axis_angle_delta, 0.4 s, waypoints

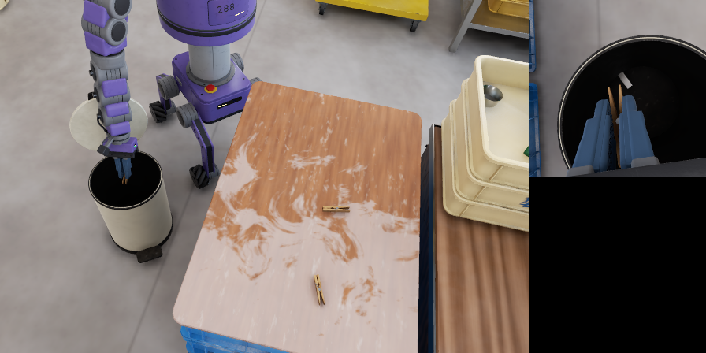R 336 -489 426, 33 -18 -93, -59 -80 -6, 11. Base. Camera 1244 -602 1607, -46 35 -81, 53 85 6

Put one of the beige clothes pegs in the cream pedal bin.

position: -1.7 0.0 -1.7; rotation: -0.06 0.70 -0.71 2.1; gripper: 3.6
